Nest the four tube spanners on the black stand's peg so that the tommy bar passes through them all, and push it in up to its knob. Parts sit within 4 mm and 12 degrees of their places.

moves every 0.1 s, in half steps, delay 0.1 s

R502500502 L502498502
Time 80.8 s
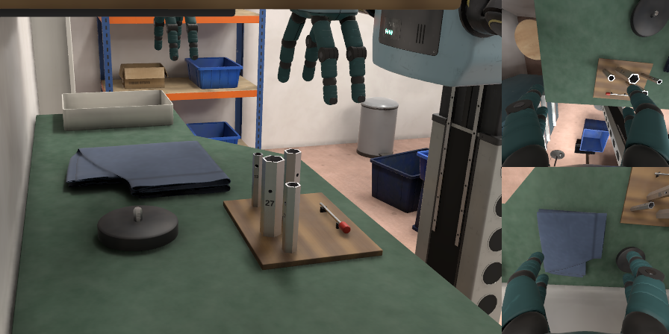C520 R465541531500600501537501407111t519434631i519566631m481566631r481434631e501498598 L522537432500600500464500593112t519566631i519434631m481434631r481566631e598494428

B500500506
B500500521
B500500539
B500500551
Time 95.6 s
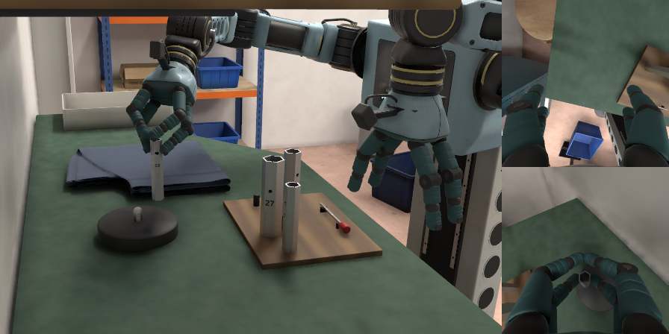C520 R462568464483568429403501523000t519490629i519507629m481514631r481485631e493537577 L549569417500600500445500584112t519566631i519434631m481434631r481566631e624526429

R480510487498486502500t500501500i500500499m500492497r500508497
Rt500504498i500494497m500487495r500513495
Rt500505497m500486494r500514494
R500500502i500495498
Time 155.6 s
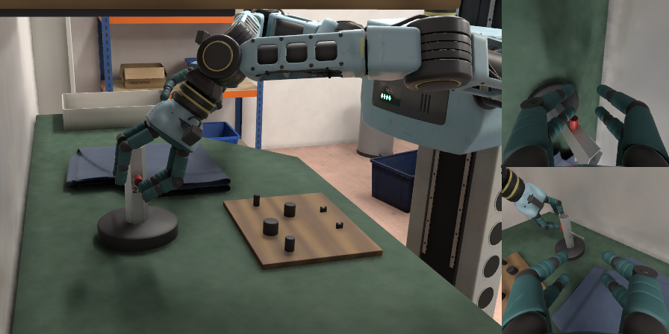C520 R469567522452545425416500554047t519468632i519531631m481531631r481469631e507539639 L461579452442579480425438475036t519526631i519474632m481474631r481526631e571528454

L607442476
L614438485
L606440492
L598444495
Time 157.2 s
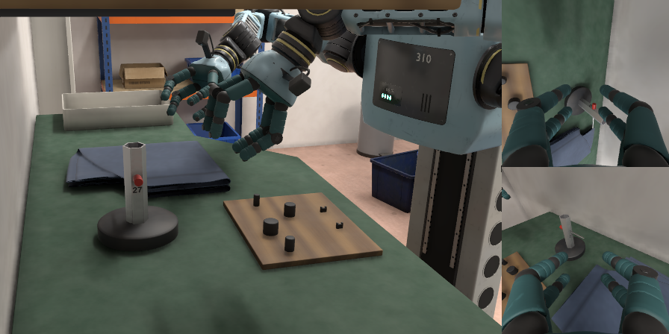C520 R469567522452545425416500554047t519468632i519531631m481531631r481469631e507539639 L494561447442579480425439475039t519528631i519472632m481472631r481528631e600516438

hold
hold
hold
hold
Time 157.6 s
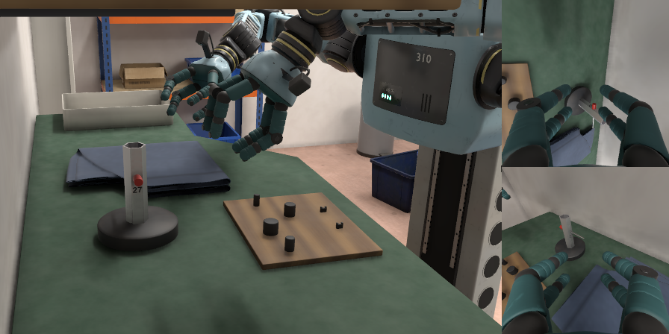C520 R469567522452545425416500554047t519468632i519531631m481531631r481469631e507539639 L494561447442579480425439475039t519528631i519472632m481472631r481528631e600516438

done
